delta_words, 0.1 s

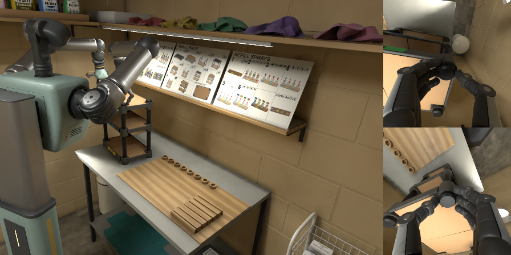R -371 437 1431, -2 100 9, -96 0 -30, 33, tips 0 -25 144, 23 20 146, 0 25 147, -23 23 146. L -565 438 1676, 4 100 6, -69 -2 72, 32, tips 0 24 144, 23 -22 145, 0 -26 146, -23 -22 145. Base. Camera 1619, 2 37 93, 100 -6 0

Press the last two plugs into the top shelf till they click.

R up 1 close 15t500504499i500498500m500494499r500498499 L up 1 tipaway 0 close 16t500484494i500506498m500512497r500506498 B500500500
